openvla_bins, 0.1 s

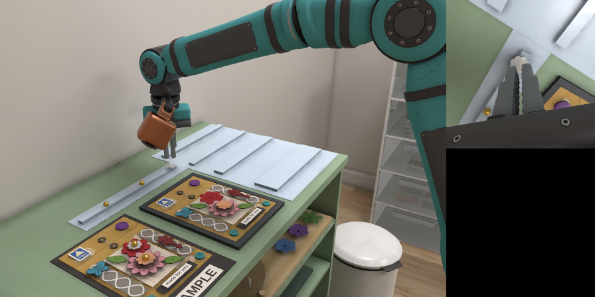R -134 11 1064, 2 91 41, 98 -10 16, 6. Camera 494, -2 -91 -42

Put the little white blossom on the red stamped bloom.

128 130 129 128 128 129 18
